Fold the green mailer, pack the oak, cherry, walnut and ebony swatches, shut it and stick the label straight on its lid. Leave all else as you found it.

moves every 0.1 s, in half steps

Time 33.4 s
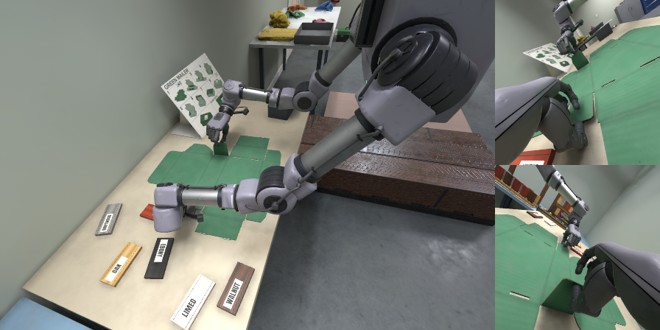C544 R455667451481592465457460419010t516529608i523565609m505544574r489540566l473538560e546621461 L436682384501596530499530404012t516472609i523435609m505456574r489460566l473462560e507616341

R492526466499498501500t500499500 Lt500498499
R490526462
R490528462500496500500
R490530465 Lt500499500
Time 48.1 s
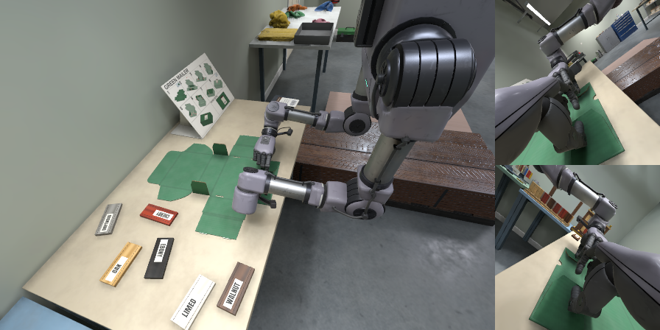C544 R505679423485592463474460412011t516528608i523565609m505544574r489540566l473538560e589635436 L498680401506591540478541411011t516472608i523435609m505456574r489460566l473462560e565635347

hold
hold
R501486504500502500500 L500484494500498500500t499502501
R503462511 L497460486501496499500
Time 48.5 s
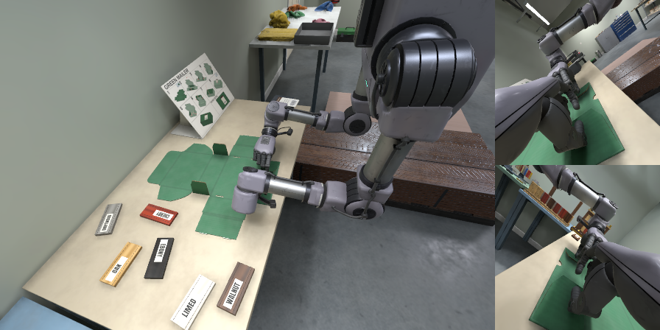C544 R505679423485592463473460412013t515526609i523565609m505544574r489540566l473538560e590635436 L498679400506592540478540411011t516472609i523435609m505456574r489460566l473462560e565635347

R506438520499504501500 L494438477501496499500
R507426530499506501500t500499500 L490426470500494500500
R511426542499510499500t501502499 L486424460500492500500
R513434552501510499500t501503498 L484434451500490500500t500499499
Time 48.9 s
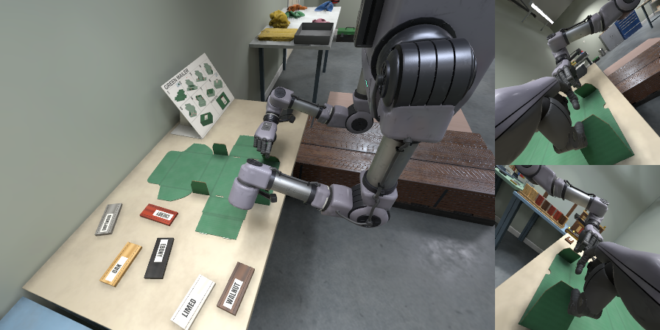C544 R506664429483592464470460414014t514525610i523565609m505544574r489540566l473538560e594636442 L496664394504592540482540410013t515473609i523435609m505456574r489460566l473462560e565636339

R514456557507508496500 L483458443493490501500
R514480554513508496500t501502499 L486480446486492503500
R510494535510506496500 L489494466
L496500487494498500500
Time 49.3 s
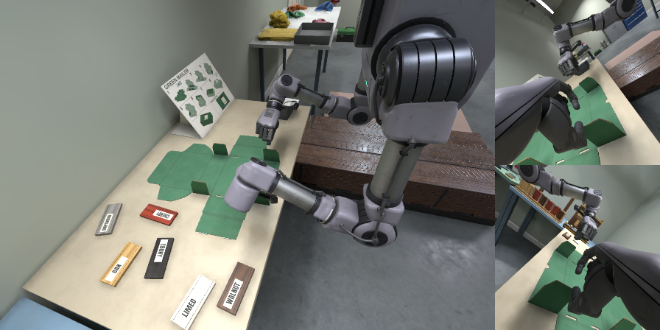C544 R509659440484594470464466413012t515528608i523565609m505544574r489540566l473538560e598635453 L493658384501594534486534407012t515472608i523435609m505456574r489460566l473462560e563635328

hold
L500500500500500500500
hold
hold
